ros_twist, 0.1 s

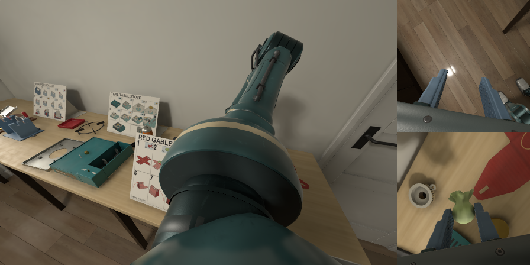R 26 -706 107, -10 -22 -97, -71 70 -9, 33. L 461 250 119, 36 -17 -92, -71 -69 -15, 50. Base. Head -74 35. Camera 53 -85 588, 22 -78 -58, -96 -27 0

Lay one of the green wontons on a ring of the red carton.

right_twist: {linear: {x: -0.105, y: 0.010, z: 0.003}, angular: {x: -0.02, y: 0.10, z: -0.71}}
right_gripper: {position: 0.032}
left_twist: {linear: {x: 0.000, y: 0.000, z: 0.000}, angular: {x: 0.00, y: 0.00, z: 0.00}}
left_gripper: {position: 0.050}
cmd_vel: {linear: {x: 0.000, y: 0.000}, angular: {z: 0.00}}
head: {pan: 0.00, tilt: 0.00}
